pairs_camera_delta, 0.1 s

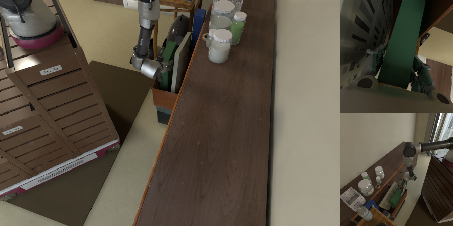R -27 -297 1290, 26 -32 91, -95 -25 19, 62. Camera 1386, 1 -56 -83

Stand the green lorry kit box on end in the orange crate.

position x=+0 y=-5 z=-10 rotation rx=-0.2 ry=+0.1 rz=-0.1
